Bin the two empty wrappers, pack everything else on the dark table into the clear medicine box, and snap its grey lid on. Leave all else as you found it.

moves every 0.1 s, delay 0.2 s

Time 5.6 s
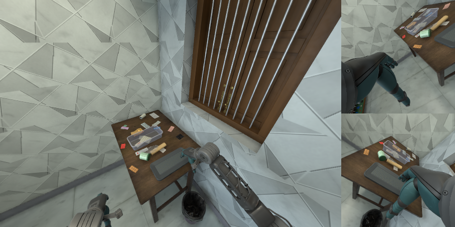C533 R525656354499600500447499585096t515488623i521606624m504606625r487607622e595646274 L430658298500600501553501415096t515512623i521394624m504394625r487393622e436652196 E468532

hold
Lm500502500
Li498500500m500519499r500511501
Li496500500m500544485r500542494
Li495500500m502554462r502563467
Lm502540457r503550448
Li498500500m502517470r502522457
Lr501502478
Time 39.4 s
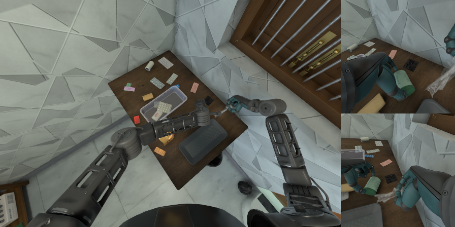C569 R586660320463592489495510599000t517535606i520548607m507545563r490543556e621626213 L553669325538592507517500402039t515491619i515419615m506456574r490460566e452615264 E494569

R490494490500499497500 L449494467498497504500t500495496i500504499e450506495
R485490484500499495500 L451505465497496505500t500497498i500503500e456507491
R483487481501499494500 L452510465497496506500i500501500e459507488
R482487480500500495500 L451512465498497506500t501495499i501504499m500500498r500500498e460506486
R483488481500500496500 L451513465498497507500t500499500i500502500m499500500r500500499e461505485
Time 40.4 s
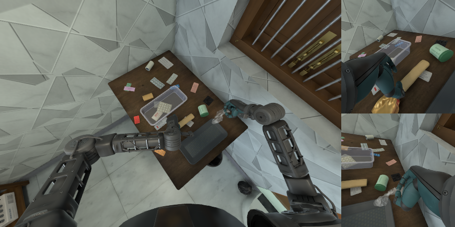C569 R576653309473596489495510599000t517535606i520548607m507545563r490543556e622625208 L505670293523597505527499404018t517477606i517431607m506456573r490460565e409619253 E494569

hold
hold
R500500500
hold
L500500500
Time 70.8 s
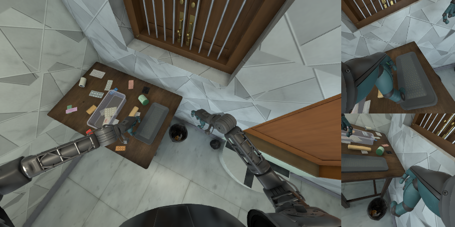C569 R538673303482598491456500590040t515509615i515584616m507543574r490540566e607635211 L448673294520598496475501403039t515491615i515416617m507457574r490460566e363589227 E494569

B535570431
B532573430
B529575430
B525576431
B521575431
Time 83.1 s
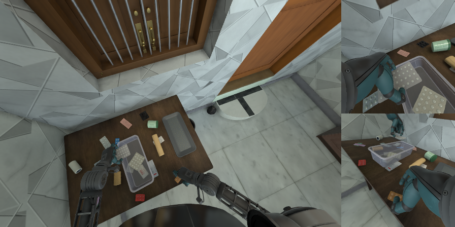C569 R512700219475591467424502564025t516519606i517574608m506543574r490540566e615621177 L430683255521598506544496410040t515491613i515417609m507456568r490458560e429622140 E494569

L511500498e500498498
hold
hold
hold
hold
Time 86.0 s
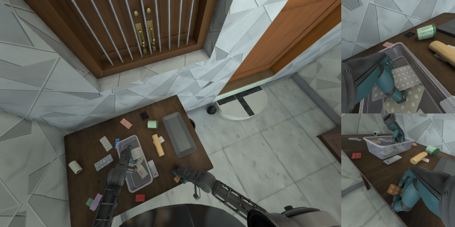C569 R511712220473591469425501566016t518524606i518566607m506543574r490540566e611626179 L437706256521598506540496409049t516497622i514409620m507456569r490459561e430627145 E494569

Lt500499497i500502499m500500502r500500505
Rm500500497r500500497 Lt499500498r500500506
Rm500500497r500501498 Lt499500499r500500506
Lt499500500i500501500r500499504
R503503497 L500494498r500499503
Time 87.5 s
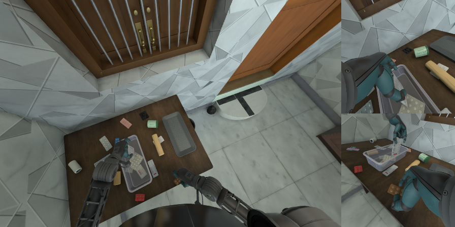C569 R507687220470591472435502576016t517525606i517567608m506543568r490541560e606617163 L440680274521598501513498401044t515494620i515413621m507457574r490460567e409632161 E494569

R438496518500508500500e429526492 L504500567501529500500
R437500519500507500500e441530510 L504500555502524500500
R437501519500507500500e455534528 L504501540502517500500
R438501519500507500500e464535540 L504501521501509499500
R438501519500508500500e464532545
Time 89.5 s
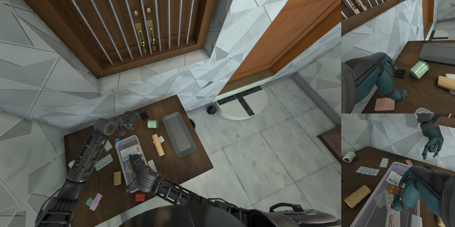C569 R440693239464591481457502590016t518525607i518567607m506543568r490541560e556647198 L442680304518598493466500406044t515494620i515413621m507457574r490460567e395634200 E494569

R500525499e500501511
R500519500i500498499e502502514
R500511501t500501500i500499500e502502511
Rt500499500i500501500e501501505
R500501499t500496500i500503500
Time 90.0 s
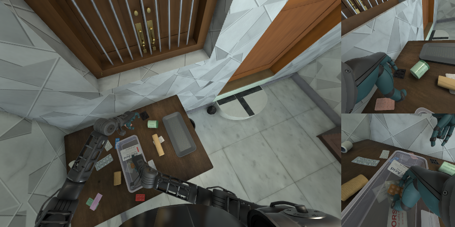C569 R440708239464591481457502590016t518525607i517567607m506543568r490541560e556648205 L442680304519598493466500406044t515494620i515413621m507457574r490460567e395634200 E494569

Rt500495500i500505500
Rt499497500i499505500m500500503r500499503
Rm500500504
hold
Rr500500501
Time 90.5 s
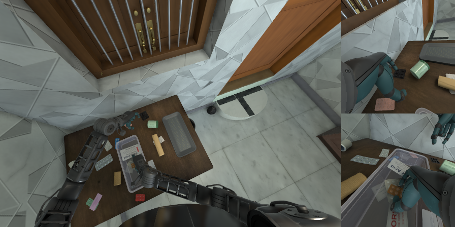C569 R440708239464591481457502590023t517520607i517572608m506543570r490540562e556648205 L442680304519598493466500406044t515494620i515413621m507457574r490460567e395634200 E494569

hold
R500495500 L496500497500501500500t500495494i500505492
R500487500 L488500493500503500500t500494492
R499475500m500500501r500500501 L474501486500506500500t500495492i500504492
R499464499t500500499r500500502 L459501480499509500500t501496493i501504493
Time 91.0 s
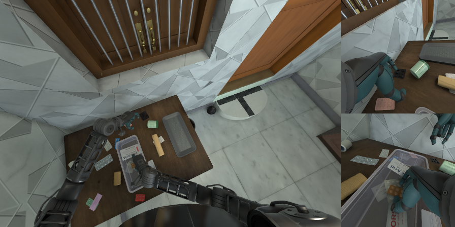C569 R440706239464591481457502590023t517520607i517573608m506543572r490540564e557648205 L441680303518598493464500407037t515489615i515418615m507457574r490460567e393633199 E494569

R498456500m500500502e503500499 L448501474499512499500t500499500i500501500r500500499
R499453500e501500500 L444501471499513499500t500497500i500503500m500500498r500500497e471469479
R499458500r500500501e499499500 L443502470499514499500t500500501i500501499m499500500r500500499e476471480
R500467499e498499499 L443502469499514500500t500498499i500503497m500500499r500500499e481474483
R500480500 L443501469499514500500m500500497r500499498
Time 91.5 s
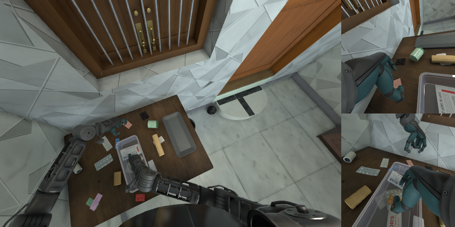C569 R440684239464591481457502590023t517520606i517573608m506543574r490540566e558648204 L414681289517598488444499417031t515485611i516422610m506457573r490460565e379620190 E494569

R499491500 L443501469499514500500i500501500r500500497
R500498500 L446506472499514500500t501500497i500499499m500500502r500500502
L451513474499513500500t500501500i500500499m500500503r500500503
L464524480499510500500t500499500i500501499m500499500r500499500
L480535488499506500500t500499499i500500499m500500501r500500501
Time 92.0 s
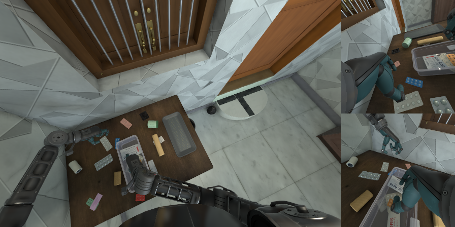C569 R440680239464591481457502590023t517520606i517573608m506543574r490540566e557648204 L389684276514598484428499430029t516485609i516423608m506457573r490460565e374611185 E494569

L493539495t501500498i500499500
L499534499m500500502
L500522500i500499500
L500510500t500500499
hold
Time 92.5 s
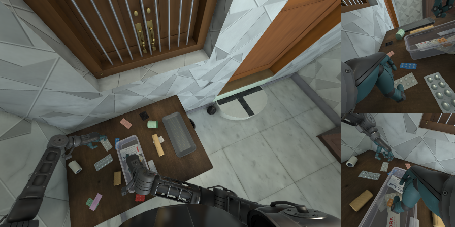C569 R440681239464591481457502590023t517520606i517573608m506543574r490540566e557648204 L383699273514597482425499434030t516484608i516422608m506456574r490460566e378618189 E494569

hold
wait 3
L499499501
hold
hold
hold
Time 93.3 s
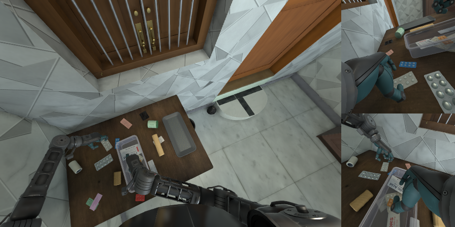C569 R440681239464591481457502590023t517520606i517573608m506543574r490540566e557648204 L383700273513598482425498434030t516484607i516422608m506456574r490460566e378618189 E494569

L503510499t499502501i499499501
L506519499
L507524499t500501501i500499501
L505522500
L501520500
L500518500t501496499i501505499
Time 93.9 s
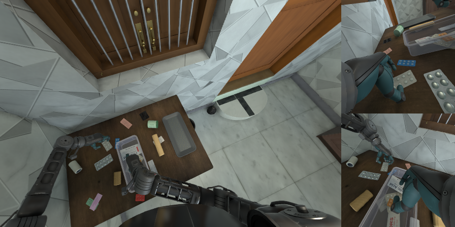C569 R440681239464591481457502590023t517520606i517573608m506543574r490540566e557648204 L385707273514597482425498434032t516486608i516421609m506456574r490460566e381622191 E494569

L500512500t501495498
L500506500
R500500500 L500505498500499500500t500495499i500505500
Lt500496500
Lt499499500i499501500m500500499
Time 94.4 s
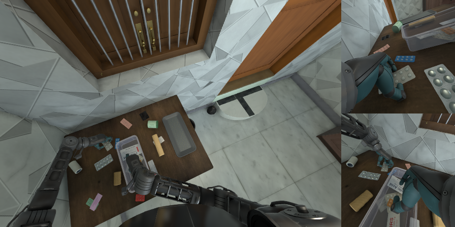C569 R440681239464591481457502590023t517520606i517573608m506543574r490540566e557648204 L385712273514598483425499434025t517481606i517425607m506456574r490460566e383625193 E494569

Lt499498500i500502500m500500497r500500497
hold
Lm500500497r500500497
Lm500500497r500500497
R505500502501500500500 L500503498
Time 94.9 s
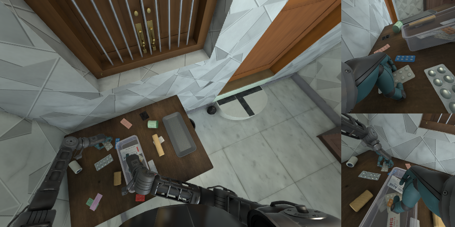C569 R440681239464591481457502590023t517520606i517573608m506543574r490540566e557648204 L385712273514598483425499434025t517481606i517425606m506456571r490460563e383625193 E494569

R514500507502498499500 L500500498
R529500515502495497500 L500493498
R544499523503493495500 L500484499m500500499r500499499
R555499529504491493500e547499526 L500471501i500503500
R560499531505490493500e552495529 L500459501m500500499
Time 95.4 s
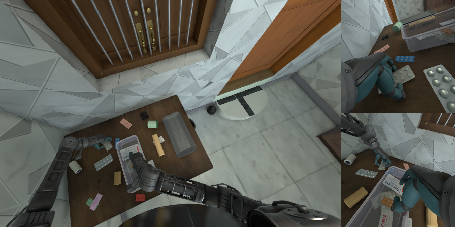C569 R453680246469594482451500587023t517520606i517573608m506543574r490540566e566649208 L385708273514598483425499433025t516481607i516425607m506456569r490459560e382623191 E494569

R560499533505490493500e553491530 L502451499
R558499531505490493500e552486527 L506449495
R550499526504491494500 L514458490500507500500
R538500520503493495500 L520472486500519500500
R522500512 L527486482500528499500
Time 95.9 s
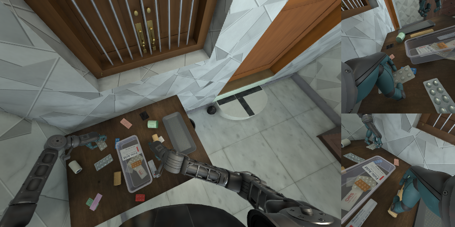C569 R479680259482597486438500579023t517520606i517573608m506543574r490540566e591644221 L388688271512598483424498436025t516481607i516425608m506456568r490459560e374612183 E494569

R509500506 L531494478499531499500
R502500500500500500500 L535499474499532499500
L537500473499532499500
L538500473500532499500
L537500474500531500500
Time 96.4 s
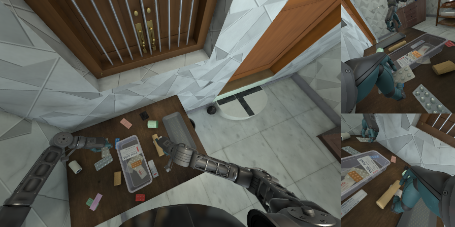C569 R485680262485598487436500577023t517520606i517573608m506543574r490540566e596641223 L403684259502598478402498482025t516481607i516425608m506456568r490459560e372609185 E494569

L537500473500531500500
L537500473499531500500
L537500473499532499500
L537500473500532499500
L537499473500531499500
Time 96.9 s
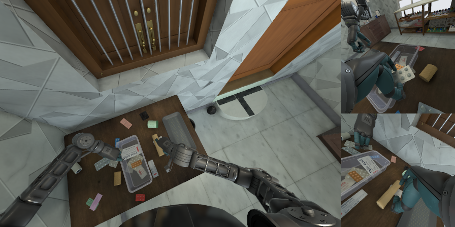C569 R485680262485598487436500577023t517520606i517573608m506543574r490540566e596641223 L421684246490598480407498536025t516481607i516425608m506456568r490459560e373611189 E494569

L537499472499531500500
L537500473499531500500
L537500473500531500500
L532500476500527499500
L525499481500521499500e510512515
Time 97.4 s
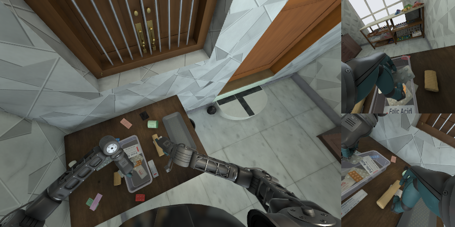C569 R485680262485598487436500577023t517520606i517573608m506543574r490540566e596641223 L441684231481598489443498582025t516481607i516425608m506456568r490459560e379621195 E494569

L515500489499513500500e504505514
L506500495500506500500
hold
hold
hold
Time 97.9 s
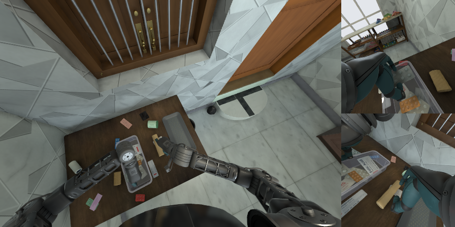C569 R485680262485598487436500577023t517520606i517573608m506543574r490540566e596641223 L446684227480598493458498591025t516481607i516425608m506456568r490459560e382624199 E494569

L502510500499500500500
L504521500
L505534499
L504541500
L501540499
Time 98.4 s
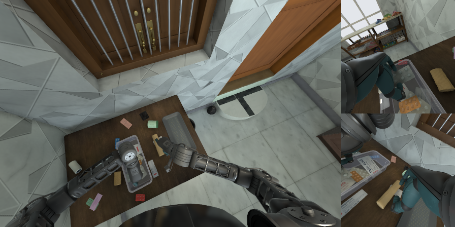C569 R485680262485598487436500577023t517520606i517573608m506543574r490540566e596641223 L448694227480598491458499591025t516481607i516425608m506456568r490459560e385626199 E494569

L501534499501500500500
L500525500
L500519500t500499500
L500511500i500501500
L500505500t499501500i500499500
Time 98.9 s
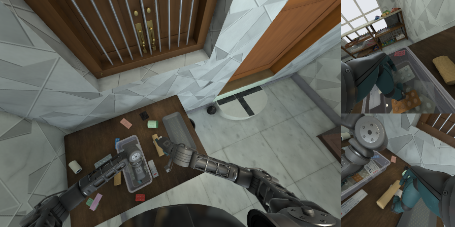C569 R485680262485598487436500577023t517520606i517573608m506543574r490540566e596641223 L448707227480598492457499591025t516481607i516425608m506456568r490459560e389630199 E494569

Lt499503501i500497500
hold
Lt500502500m500500503r500501503
Li500499500m500500504r500501504
Lm500500505r500501504
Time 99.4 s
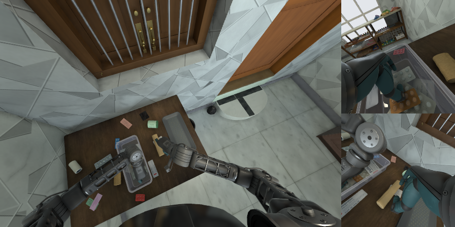C569 R485680262485598487436500577023t517520606i517573608m506543574r490540566e596641223 L448708227480598492458498591029t515484608i516423608m506456569r490459561e389630199 E494569

Lr500500503
Lm500500502
L500495500
L500485500r500500501
L500471501
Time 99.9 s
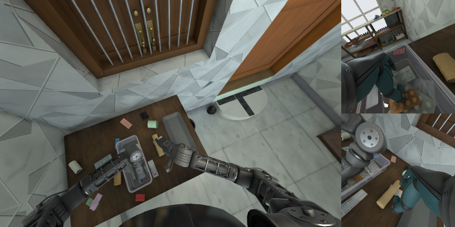C569 R485680262485598487436500577023t517520606i517573608m506543574r490540566e596641223 L448707227480598492458498591030t516484607i516422608m506456574r490460565e389630199 E494569

L500458501
L498453504500499500500
L496455509499495500500
L491466520499488500500e491491501
L486482532500478501500
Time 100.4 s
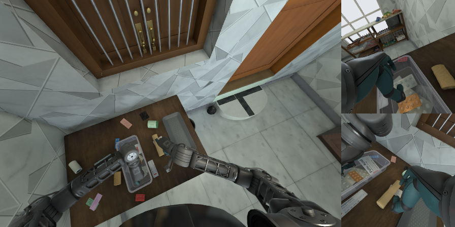C569 R485680262484598487436500577023t517520606i517573608m506543574r490540566e596641223 L447689228480598492455498590030t516484607i516422608m506456574r490460566e383625200 E494569

L482494541500471501500
L480499545500467500500
L479500547500467500500
L479501546500468500500
L480501546500468500500
